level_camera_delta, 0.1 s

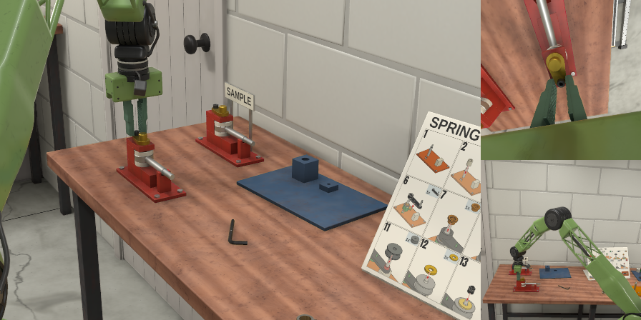R -225 575 1625, 0 100 0, -85 0 -52, 18. Base. Camera 666, 0 36 93, 100 0 0

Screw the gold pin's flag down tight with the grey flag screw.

R500500500500459500500 B500500500
